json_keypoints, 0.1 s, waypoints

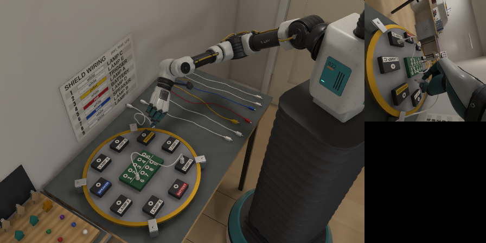R 506 -417 156, 53 -8 -84, 45 87 20, 1, tips 16 35 124, 16 57 126, 7 45 63, -10 43 56, -22 42 51. Base. Camera 940 421 1142, -39 -57 -72, -82 57 0
{"arm": {"points": [441.6, -406.5, 257.2, 501.0, -425.6, 154.2, 510.3, -407.4, 158.3], "thumb": [15.5, 35.1, 124.3], "index": [15.8, 56.8, 126.1], "middle": [6.8, 45.1, 62.6], "ring": [-10.1, 43.3, 55.6], "little": [-21.8, 41.7, 51.0]}, "base": [0.0, 0.0, 0.000]}

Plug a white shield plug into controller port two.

{"arm": {"points": [459.7, -418.0, 265.5, 537.4, -446.2, 177.9, 544.6, -427.7, 180.6], "thumb": [16.4, 48.7, 119.6], "index": [18.2, 42.7, 121.2], "middle": [6.7, 44.0, 62.7], "ring": [-10.2, 43.6, 55.3], "little": [-21.4, 41.7, 51.0]}}
